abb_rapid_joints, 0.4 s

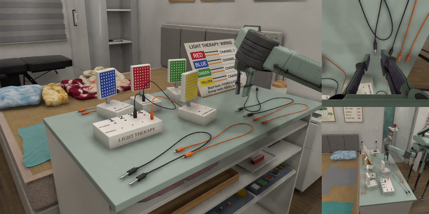R joints -50 110 83 107 70 94 26, 684 -38 935, -1 7 -100, -100 -10 1, 29. Torso joints 618. Base. Camera 51 897 1272, 74 -57 -36, -61 -80 1
MoveAbsJ [-49.8,110.5,83.3,106.8,70.0,93.8,26.3], vmax, fine, tool0;
g_MoveTo 28.7;
Set_torso [617.9];
Set_base [0.0,0.0,0.0];

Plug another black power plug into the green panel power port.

MoveAbsJ [-49.6,110.3,83.9,107.5,70.9,93.3,26.3], vmax, fine, tool0;
Set_base [-0.1,0.1,0.0];
